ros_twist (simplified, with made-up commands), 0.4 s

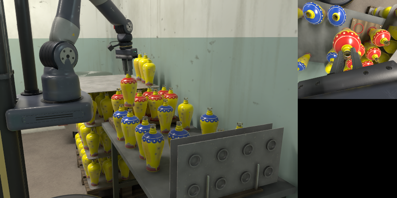R 393 191 332, 9 5 -99, -49 87 0, 20. Base. Camera 25 -1059 504, 35 91 -23, 93 -36 -1

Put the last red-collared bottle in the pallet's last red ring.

twist: {linear: {x: -0.026, y: 0.159, z: -0.142}, angular: {x: 0.00, y: -0.01, z: 0.36}}
gripper: {position: 0.000}
cmd_vel: {linear: {x: 0.000, y: 0.000}, angular: {z: 0.000}}
